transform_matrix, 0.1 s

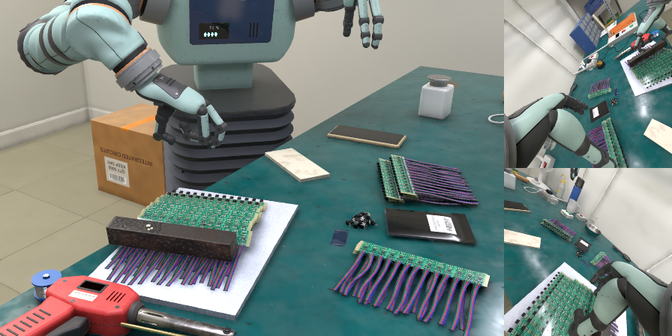R 653 -145 120, -17 10 -98, 50 87 0, 32, tips 13 9 92, 13 70 93, 6 37 62. L 514 147 243, 0 0 -100, -100 0 0, 81, tips 13 10 103, 18 -89 104, 3 -90 105. Camera 1371 -207 392, -90 19 -39, 20 98 1
right matrix: -0.849 0.500 -0.172 0.653 0.489 0.866 0.102 -0.145 0.200 0.002 -0.980 0.120; gripper: 0.032; thumb: 0.013 0.009 0.092; index: 0.013 0.070 0.093; middle: 0.006 0.037 0.062
left matrix: 0.001 -1.000 -0.002 0.514 -1.000 -0.001 0.000 0.147 0.000 0.002 -1.000 0.243; gripper: 0.081; thumb: 0.013 0.010 0.103; index: 0.018 -0.089 0.104; middle: 0.003 -0.090 0.105

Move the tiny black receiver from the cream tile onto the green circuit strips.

right matrix: -0.849 0.497 -0.182 0.630 0.485 0.868 0.106 -0.148 0.210 0.002 -0.978 0.127; gripper: 0.033; thumb: 0.012 0.008 0.092; index: 0.013 0.071 0.093
left matrix: 0.001 -1.000 -0.001 0.515 -1.000 -0.001 0.000 0.147 0.000 0.001 -1.000 0.243
